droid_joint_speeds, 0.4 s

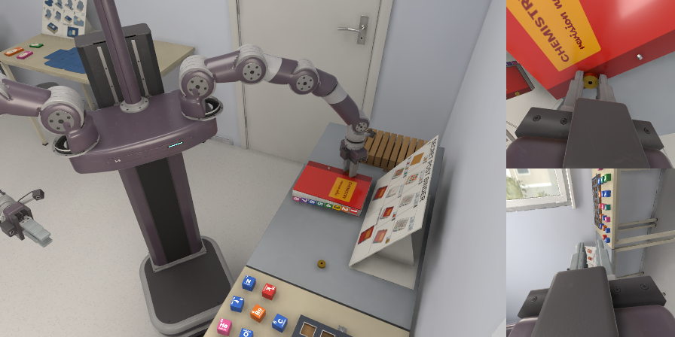R joints 94 59 34 98 -127 -73 75, 220 -340 220, 81 56 -19, -9 -20 -98, 17. L joints 72 80 17 43 0 40 -161, 214 674 57, 0 0 -100, -100 -2 0, 25. Torso joints 831. Base. Camera 1051 -42 1016, -70 27 -66, 40 92 -5

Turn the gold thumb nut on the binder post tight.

[0.00, 0.00, 0.00, 0.00, 0.00, 0.00, 0.00, 0.81, 0.00, 0.00, 0.00, 0.00, 0.00, 0.00, 1.06, 0.62, 0.000, 0.000, 0.000, 0.000]
